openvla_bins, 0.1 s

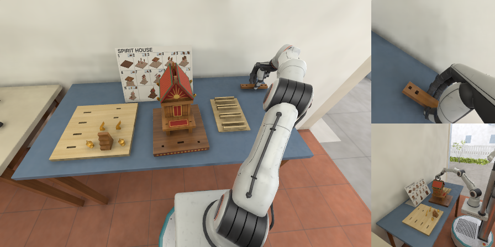R 451 -258 978, -1 63 77, 0 -77 63, 27, tips 21 39 176, 34 87 178, 8 87 177, -14 58 81, -31 58 73. Base. Head -4 51. Camera 615, 0 -63 -78

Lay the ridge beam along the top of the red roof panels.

129 124 123 128 128 128 23 128 128 128 128 128 128 128 128 128 128 129 128 128 129 128 128 128 128 128 128
